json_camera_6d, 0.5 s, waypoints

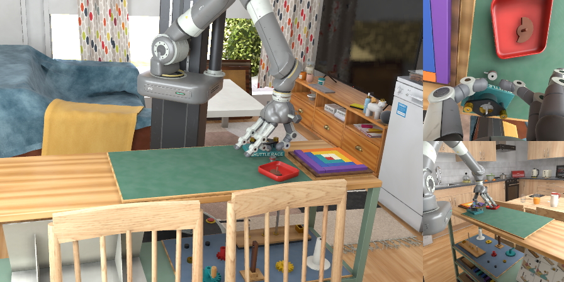R 207 29 1698, -10 94 33, -87 7 -48, 22, tips 0 -24 158, 30 122 159, 0 22 160, -30 125 157. Base. Camera 1494, 6 -94 -35
{"arm": {"position": [0.207, 0.029, 1.698], "rotation": [0.478, 0.339, -0.810, -0.872, 0.074, -0.484], "gripper": 0.022, "thumb": [0.000, -0.024, 0.158], "index": [0.030, 0.122, 0.159], "middle": [0.000, 0.022, 0.160], "ring": [-0.030, 0.125, 0.157]}, "base": [0.000, 0.000, 0.000]}

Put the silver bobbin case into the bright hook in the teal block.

{"arm": {"position": [0.206, 0.054, 1.707], "rotation": [0.487, 0.328, -0.810, -0.868, 0.080, -0.490], "gripper": 0.022, "thumb": [0.000, -0.024, 0.158], "index": [0.030, 0.126, 0.156], "middle": [0.000, 0.022, 0.160], "ring": [-0.030, 0.125, 0.157]}, "base": [0.000, 0.000, 0.000]}
